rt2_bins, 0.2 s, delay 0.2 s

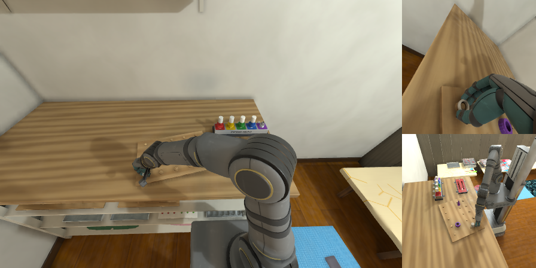R 340 380 29, 0 0 -100, 51 86 0, 17, tips 13 23 104, 20 53 106, 6 53 105. Base. Camera 20 157 583, 70 -2 -72, -3 -100 0

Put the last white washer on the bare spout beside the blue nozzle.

0 140 101 139 128 129 119 248 128 128 128 128 128 128 128 128 128 128 128 128
